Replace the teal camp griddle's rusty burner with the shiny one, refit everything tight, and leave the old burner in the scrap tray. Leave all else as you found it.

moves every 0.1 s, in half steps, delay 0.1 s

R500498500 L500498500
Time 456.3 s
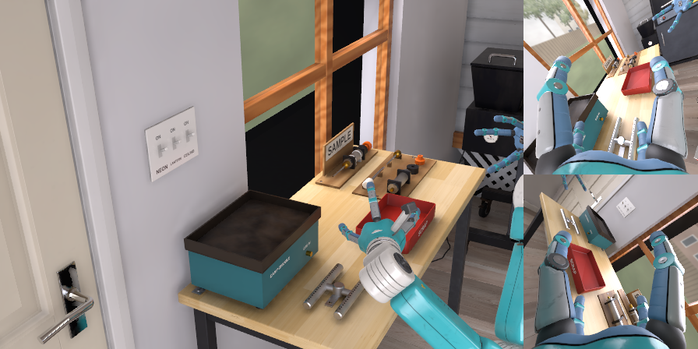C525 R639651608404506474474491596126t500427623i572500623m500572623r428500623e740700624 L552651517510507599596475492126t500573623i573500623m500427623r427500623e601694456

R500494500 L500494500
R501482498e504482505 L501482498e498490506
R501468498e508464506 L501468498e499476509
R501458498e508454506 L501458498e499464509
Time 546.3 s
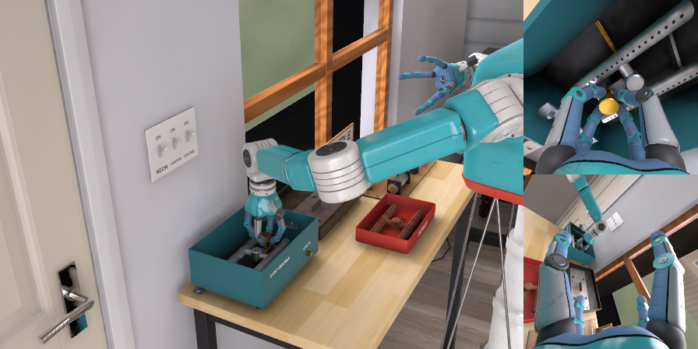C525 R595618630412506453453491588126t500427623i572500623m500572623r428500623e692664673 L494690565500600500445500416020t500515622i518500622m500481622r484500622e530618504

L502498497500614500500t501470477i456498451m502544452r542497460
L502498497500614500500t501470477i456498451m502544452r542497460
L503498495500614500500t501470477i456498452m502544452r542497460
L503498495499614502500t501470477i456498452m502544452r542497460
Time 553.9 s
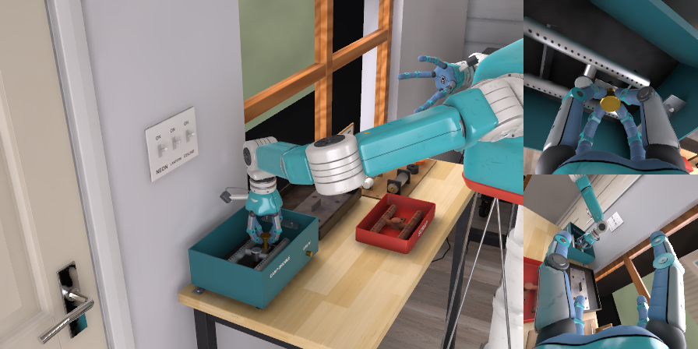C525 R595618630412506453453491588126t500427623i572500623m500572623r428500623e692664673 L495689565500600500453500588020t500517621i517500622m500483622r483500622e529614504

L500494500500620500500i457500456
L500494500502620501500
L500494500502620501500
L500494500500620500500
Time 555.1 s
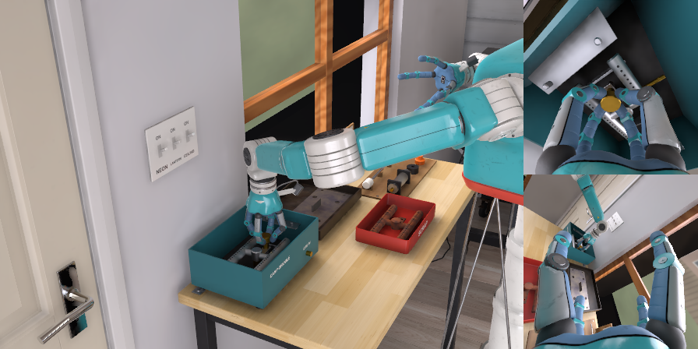C525 R595618630412506453453491588126t500427623i572500623m500572623r428500623e692664673 L495689565500600500581500441021t500517622i517500622m500483622r483500622e528612505

L500496500500546500500t500502500i502500500m500498500r498500500
Lt500502499i501500499m500498499r498500499
hold
Lt500500499
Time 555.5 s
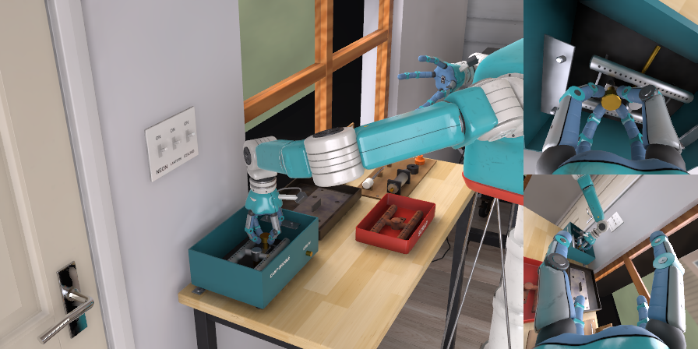C525 R595618630412506453453491588126t500427623i572500623m500572623r428500623e692664673 L494689565499600500559500419028t500521622i521500622m500480622r480500622e528611505

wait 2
L504498498
hold
L501498498t500499500i501500500m500499500r499500500
Lt500500501m500498501r498500501
Lt500501501i502500501
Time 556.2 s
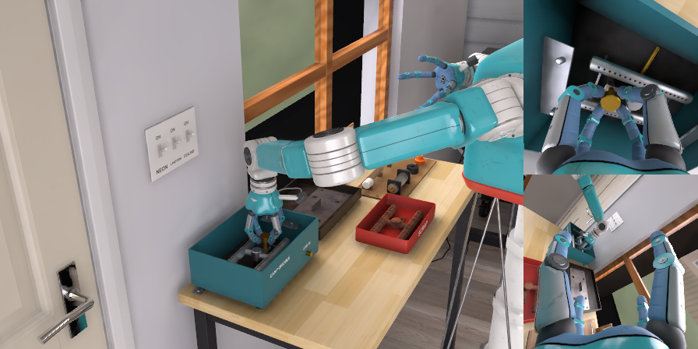C525 R595618630412506453453491588126t500427623i572500623m500572623r428500623e692664673 L495689565500600500559500419028t500521621i521500622m500479622r479500622e528611505

L503498500500492500500t500502501i502500501m500498501r498500501
L503498500500450500500t500502501i502500501m500498501r498500501
L501498498500408500500t500502501i502500501
L500498500500386500500
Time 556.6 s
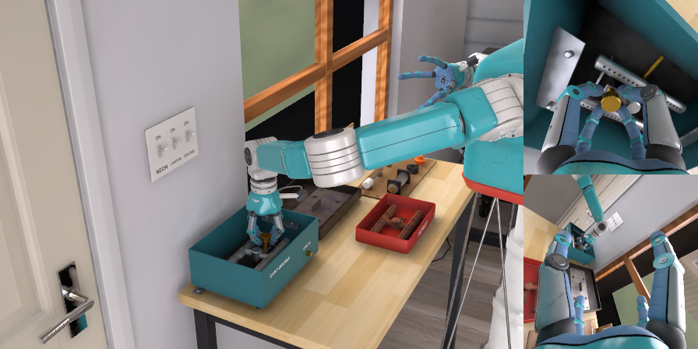C525 R595618630412506453453491588126t500427623i572500623m500572623r428500623e692664673 L495689565500600500583500445033t500523623i523500623m500477623r477500623e528612505

L500496500500382500500i501500500m500499500r499500500
L501496498500382500500t500501500
L501498498500382500500e500498500
L501498498500382500500
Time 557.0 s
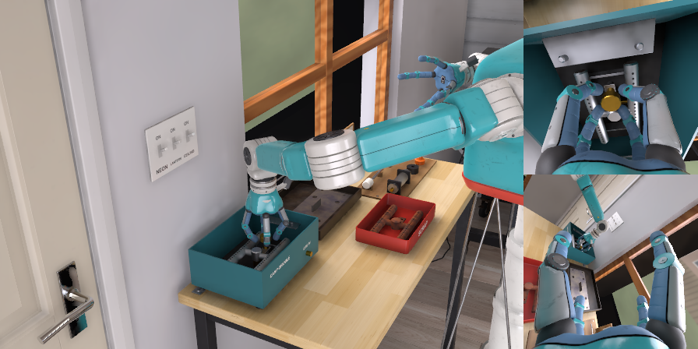C525 R595618630412506453453491588126t500427623i572500623m500572623r428500623e692664673 L495689565500600500598500519034t500524623i524500623m500476623r476500623e528613505

L500496500500382500500
L501498498500382500500
L501498498500382500500
L501498498500382500500
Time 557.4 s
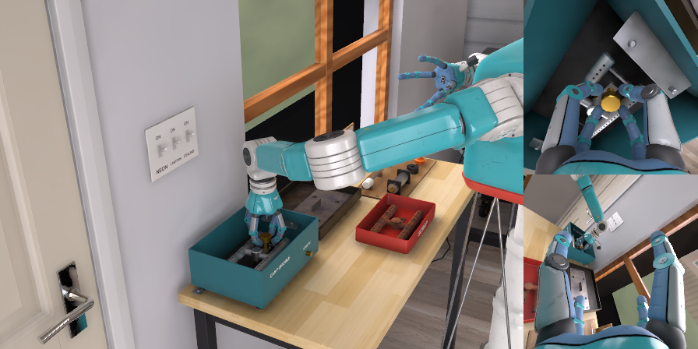C525 R595618630412506453453491588126t500427623i572500623m500572623r428500623e692664672 L495689565500600500538500593035t500524623i524500623m500476623r476500623e528613504

L501496498499382502500
L501498498499384502500
L502498501500384500500
L502498501500382500500
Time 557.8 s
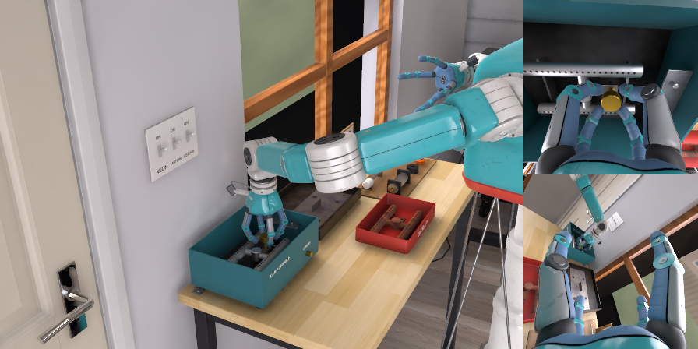C525 R595618630412506453453491588126t500427623i572500623m500572623r428500623e692664672 L495689565500600500453500588035t500524623i524500623m500476623r476500623e529614504

L501498498500382500500
L501496498500382500500
L501496498500382500500
L501498498500382500500
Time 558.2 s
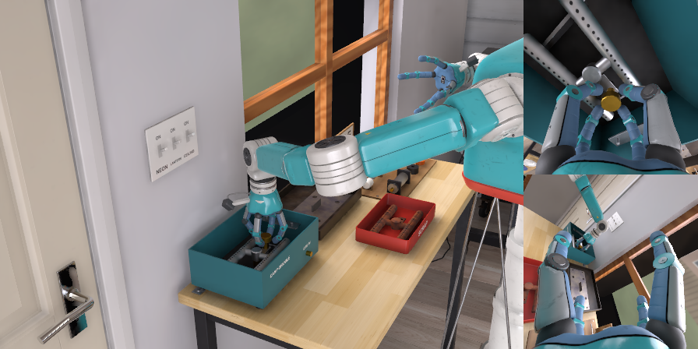C525 R595618630412506453453491588126t500427623i572500623m500572623r428500623e692664672 L495689565500600500402500519035t500524623i524500623m500476623r476500623e529616504

L500498500500382500500
L502498501500382500500
L501498498500382500500
L501496498498382499500
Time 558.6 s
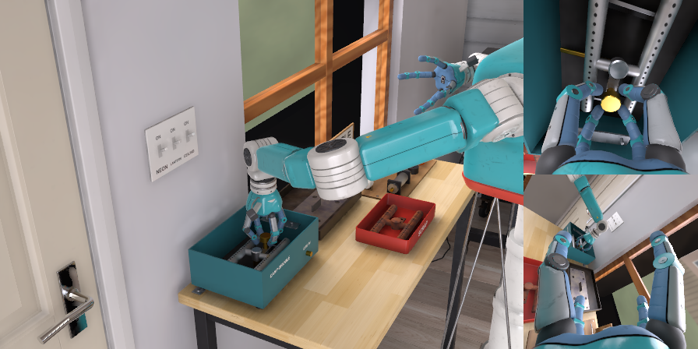C525 R595618630412506453453491588126t500427623i572500623m500572623r428500623e692664672 L495689565500600501416500445035t500524623i524500623m500476623r476500623e529617504

L501498498498382499500
L500498500499382502500
L501498498499388502500t500496500i496500500m500504500r504500500
L503496500500422500500i495500500m500505500r505500500
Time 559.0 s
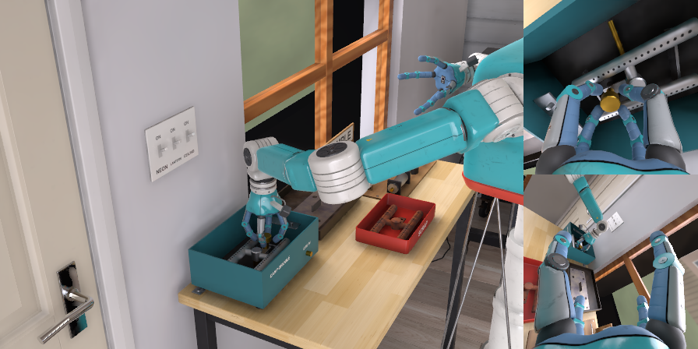C525 R595618630412506453453491588126t500427623i572500623m500572623r428500623e692664672 L495689565500600500499500400034t500524623i523500623m500476623r477500623e530619504

L501496498500458500500t500495500m500505500r505500500
L501498498500482500500t500495500i495500500m500505500r505500500
Lt500495500i495500500m500501500r505500500
Lt500499500i499500499m500502499r502500499
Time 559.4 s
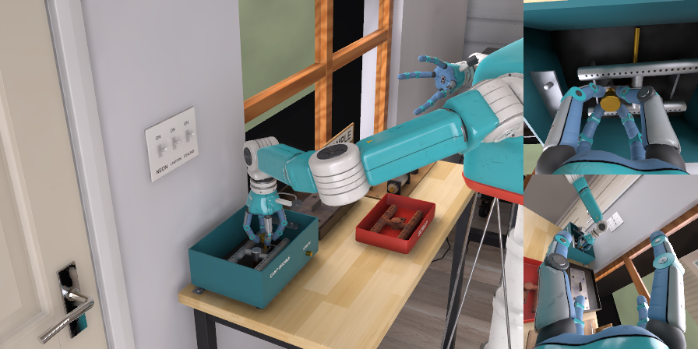C525 R595618630412506453453491588126t500427623i572500623m500572623r428500623e692664672 L495689565500600500518500402025t500518624i519500624m500480624r481500624e530619504

Lt500485492i478500487m500523487r523500487
L500498500500510500500t500473480i462500469m500540468r539500468
L500498500500550500500t500465469i455500452m500546451r545500451
L501496498500594500500t500467471i456500454m500545453r544500453
L500496500500616500500i457500455m500544454r544500454
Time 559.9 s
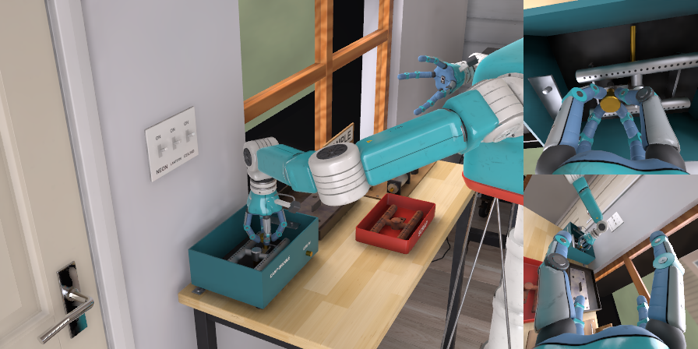C525 R595618630412506453453491588126t500427623i572500623m500572623r428500623e692664672 L495689565500600500493500400020t500516622i517500622m500482622r483500622e530619504

L502494501501620498500t500468472
L503494500503620500500
L503494500502620501500
L503494500500620500500
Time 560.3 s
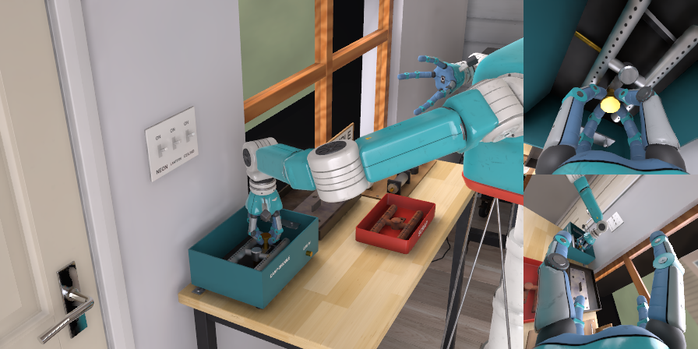C525 R595618630412506453453491588126t500427623i572500623m500572623r428500623e692664672 L495689565500600501418500443020t500516621i517500622m500482622r483500622e530617504

L503494500500620500500
L503494500500620500500
L503494500500620500500
L503494500500620500500
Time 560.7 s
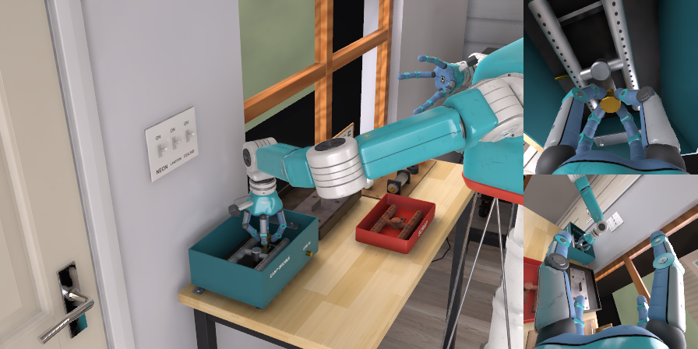C525 R595618630412506453453491588126t500427623i572500623m500572623r428500623e692664672 L495689565500600500404500529020t500516621i517500622m500482622r483500622e529616504

L503494500502620501500
L503494500502620501500
L503494500500620500500
L501494498500620500500
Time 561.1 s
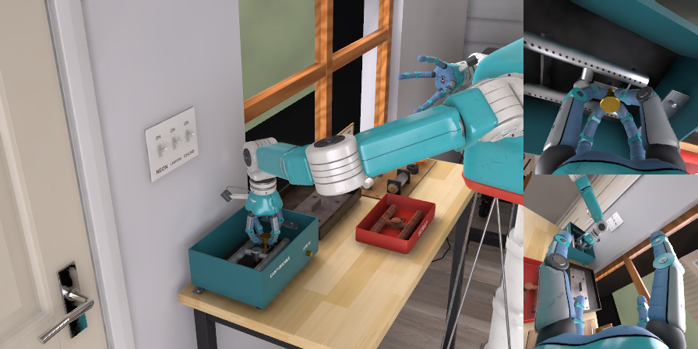C525 R595618630412506453453491588126t500427623i572500623m500572623r428500623e692664672 L495689565500600500463500593020t500516621i517500622m500482622r483500622e529615505

L501494498501620498500
L501494498501620498500
L501496498500620500500
L501494498502620501500
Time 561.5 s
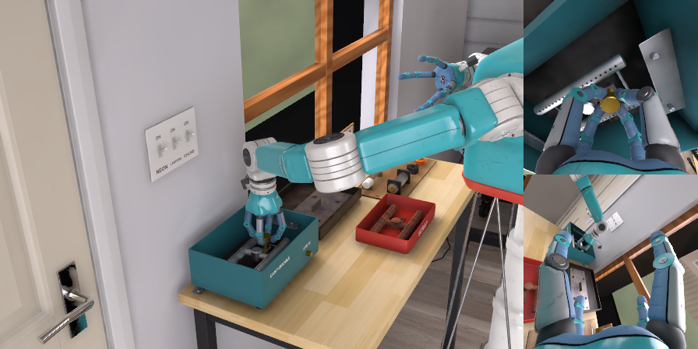C525 R595618630412506453453491588126t500427623i572500623m500572623r428500623e692664672 L495689565501600500549500587020t500516621i517500622m500482622r483500622e528614505

L501494498500620500500
L501496498500620500500
L501494498500620500500
L500494497501620498500
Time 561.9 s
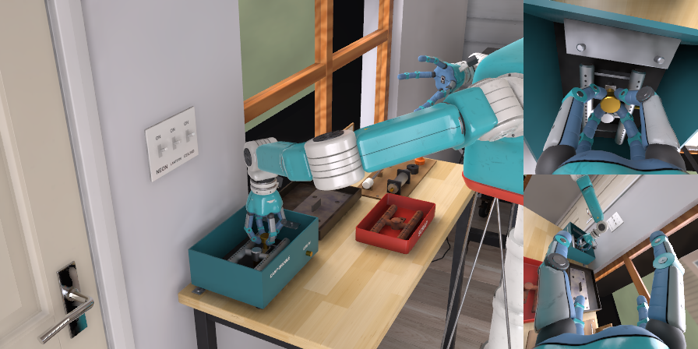C525 R595618630412506453453491588126t500427623i572500623m500572623r428500623e692664672 L495689565500600500599500516020t500516621i517500622m500482622r483500622e528613505

L498496499501620498500t500474481i463499469m500538468r538499468
L500494500500620500500t500490495i485500492m500516492r516500492
L500494500500610500500t500501500i501500500m500499500r499500500
L500496500500570500500t500502500i502500500m500498500r498500500
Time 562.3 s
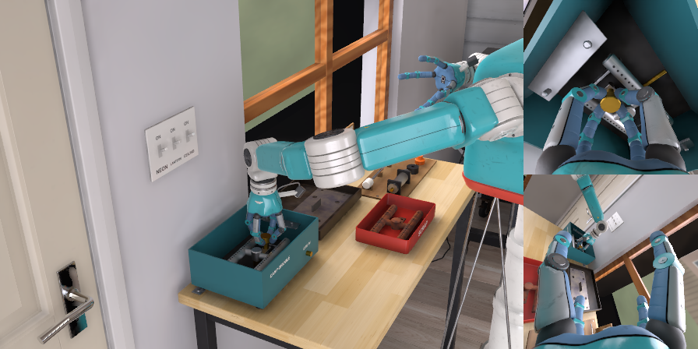C525 R595618630412506453453491588126t500427623i572500623m500572623r428500623e692664672 L495689565500600500574500433022t500517622i518500622m500482622r482500623e528612505

Lt500502500i502500500m500497500r498500500
L500498500500504500500t500502500i502500500r498500500
L501498498t500501500m500498500
L503498500500492500500t500501499
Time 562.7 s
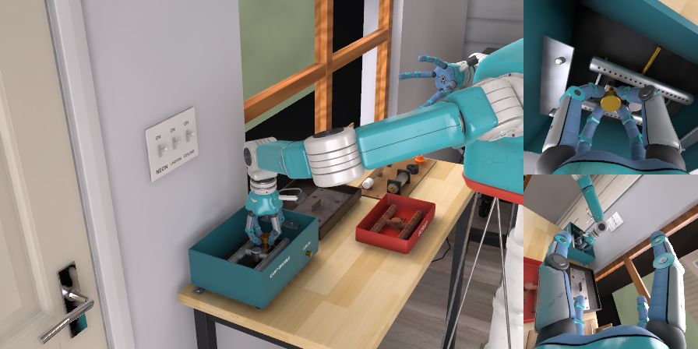C525 R595618630412506453453491588126t500427623i572500623m500572623r428500623e692664672 L495689565500600500559500419028t500521622i521500623m500479623r479500623e528612505

L501498498500450500500t500500499
L501498498500408500500i501500500m500499500r499500500
L501498498500388500500t500501501i502500500m500498500r498500500
L503498500500382500500t500502501
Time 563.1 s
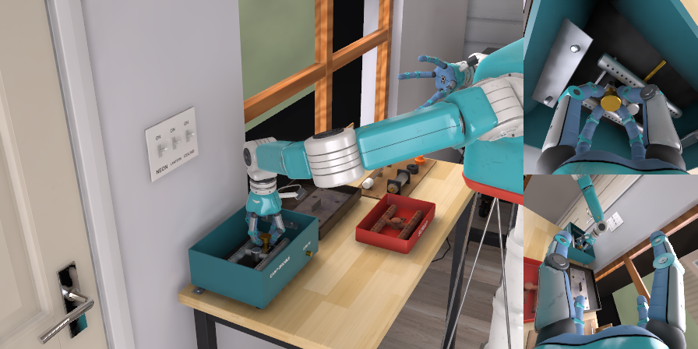C525 R595618630412506453453491588126t500427623i572500623m500572623r428500623e692664672 L495689565500600500589500454030t500521622i521500623m500478623r478500623e528612505

L503498500500382500500t500502501i502500500r498500500
L501498498500382500500t500502501e499498502
L501496498500382500500
L500496500500382500500
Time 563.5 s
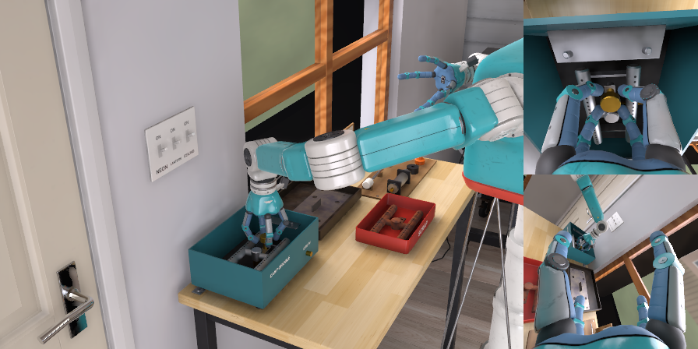C525 R595618630412506453453491588126t500427623i572500623m500572623r428500623e692664672 L495689565500600500592500540034t500523623i523500623m500476623r477500623e528612505

L501498498500382500500
L501498498500382500500
L501498498500382500500
L500496500500382500500
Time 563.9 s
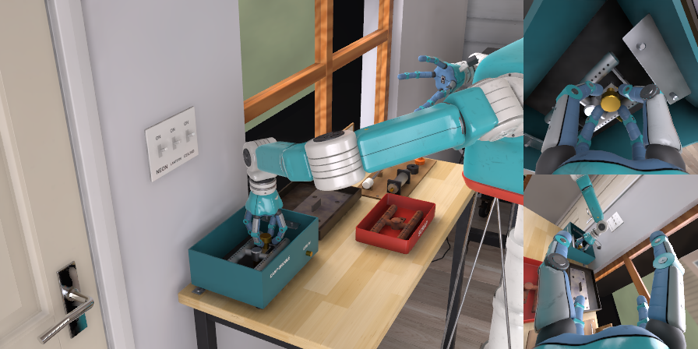C525 R595618630412506453453491588126t500427623i572500623m500572623r428500623e692664672 L495689565500600500527500596034t500524623i524500623m500476623r476500623e528613504

L501498498497382500500
L503498500497382500500
L502498501500382500500
L501498498502382501500
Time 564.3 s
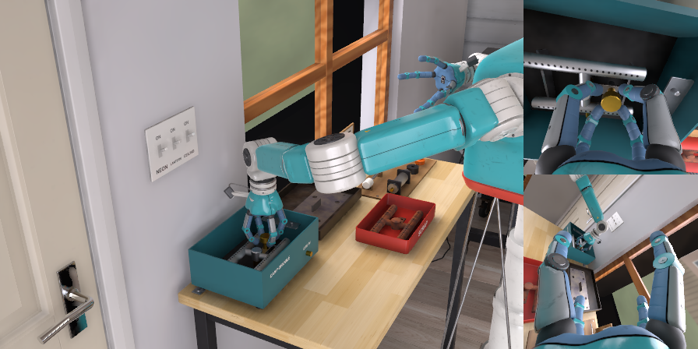C525 R595618630412506453453491588126t500427623i572500623m500572623r428500623e692664672 L495689565500600500443500582034t500524623i524500623m500476623r476500623e529615504

L501498498500382500500
L500496500500382500500
L501496498500382500500
L501498498499382502500
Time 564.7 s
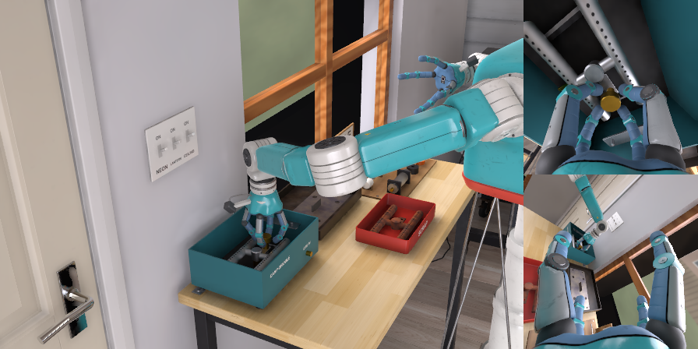C525 R595618630412506453453491588126t500427623i572500623m500572623r428500623e692664672 L495689565500600501400500508034t500524623i524500623m500476623r476500623e529616504

L501498498497382500500
L503498500500382500500
L500496500500382500500
L501496498500382500500
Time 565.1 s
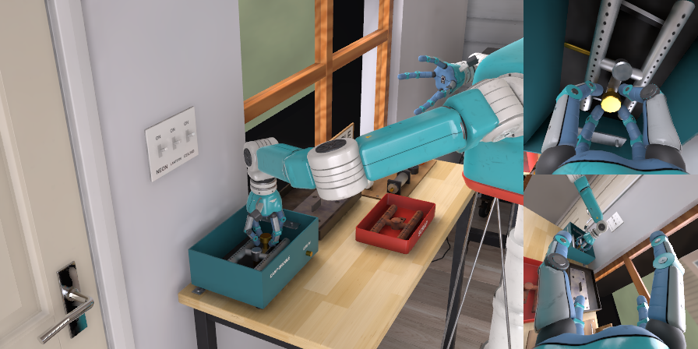C525 R595618630412506453453491588126t500427623i572500623m500572623r428500623e692664672 L495689565500600500431500428034t500524623i524500623m500476623r476500623e530618504

L501498498500382500500
L502498501500390500500t500496500i497500500m500503500r504500500
L500498500500422500500t500495500i496500500m500504500
L501498498500458500500t500495500r504500500
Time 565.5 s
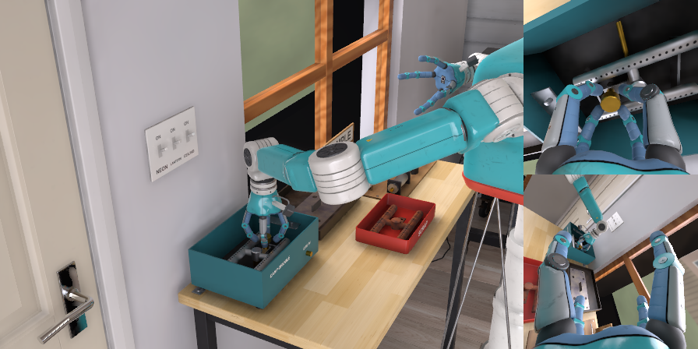C525 R595618630412506453453491588126t500427623i572500623m500572623r428500623e692664672 L495689565500600500506500400032t500522623i523500623m500477623r478500623e530619504

L501498498500482500500t500495500i496500500m500504500r505500500
Lt500499500i496500500m500504500r505500500
Lm500499500r499500500
Lt500484492i480500490m500520490r520500489
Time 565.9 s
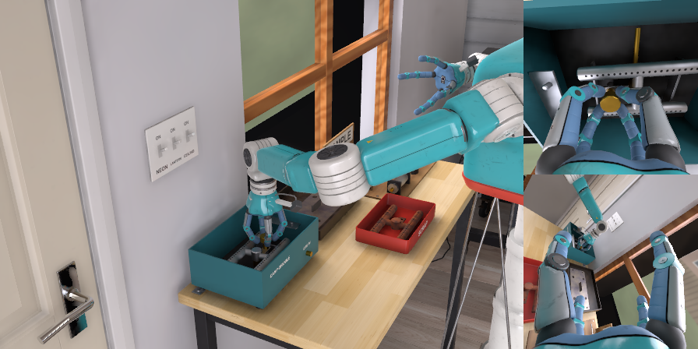C525 R595618630412506453453491588126t500427623i572500623m500572623r428500623e692664672 L495689565500600500518500402026t500520624i519500623m500480623r480500624e530619504

L501498498500510500500t500470480i464500472m500537472r538500470
L501498498500550500500t500463468i456500453m500545454r545500452
L500496500500594500500t500465470i457500455r544500454
L500494500500616500500i458500457
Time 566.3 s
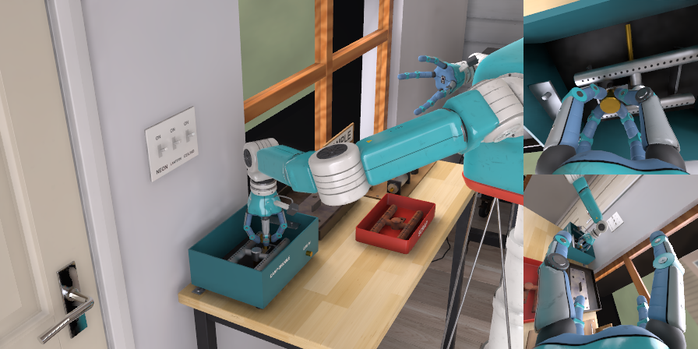C525 R595618630412506453453491588126t500427623i572500623m500572623r428500623e692664672 L495690565500600500482500402021t500516622i516500621m500482622r482500622e530619504

L502494501502620501500m500544455
L502494501502620501500
L502494501501620498500
L502494501500620500500
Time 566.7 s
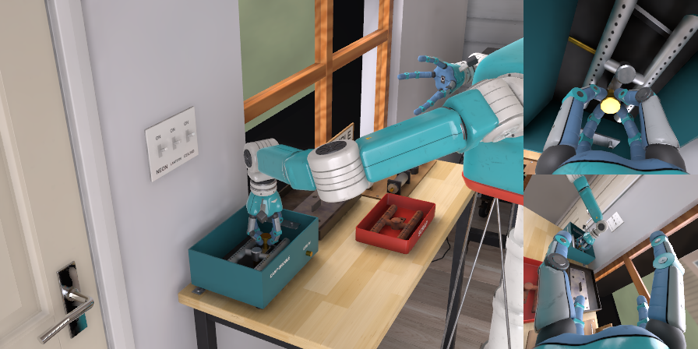C525 R595618630412506453453491588126t500427623i572500623m500572623r428500623e692664672 L495690565500600500412500452020t500515622i516500621m500482622r482500622e530617504

L503494502500620500500
L503494502500620500500
L504494501500620500500
L504494501500620500500
